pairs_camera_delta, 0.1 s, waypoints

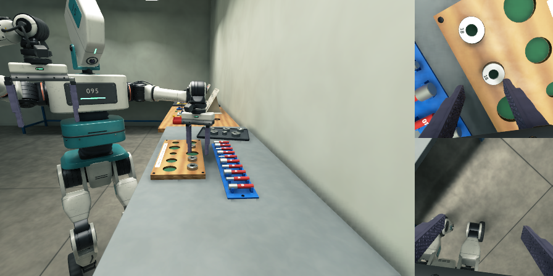R -486 -55 643, -2 96 29, -81 15 -56, 128. L -39 55 888, -1 96 28, -97 -8 24, 64. Base. Camera 367, 2 -96 -29

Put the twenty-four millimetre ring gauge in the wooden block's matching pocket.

R: position x=+1 y=+1 z=+0 rotation rx=-0.1 ry=+0.0 rz=+0.0 | L: position x=+20 y=-28 z=+96 rotation rx=+0.4 ry=+0.1 rz=+0.4 | base forward=+0 left=+0 turn_left=+0.0
